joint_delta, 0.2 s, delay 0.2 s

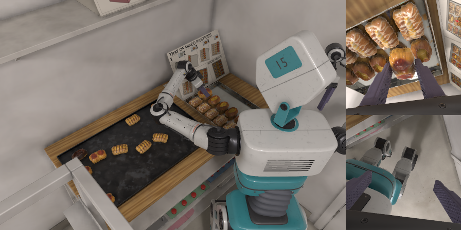R joints 149 52 -103 120 -31 97 -118, 240 -170 315, -14 13 -98, 15 -98 -15, 128. L joints 72 49 -62 80 -84 77 141, 587 226 101, 22 -49 -85, 91 41 0, 47. Torso joints 314. Base. Camera -651 423 1183, 70 -1 -72, -1 -100 0

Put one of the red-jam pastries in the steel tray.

R500501500500500500500500 L543333465328415446588499 B500500500
